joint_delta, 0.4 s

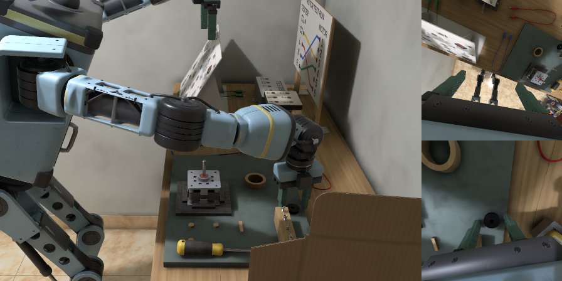R joints 108 37 -101 53 95 -76 -79, 635 -370 36, 0 0 -100, 99 10 0, 52. L joints 130 13 -71 80 -77 115 -108, 482 46 375, 0 0 -100, 0 -100 0, 110. Torso joints 433. Base. Camera 232 -1248 734, 18 86 -48, 98 -19 3

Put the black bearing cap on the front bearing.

R495498500495500504498500
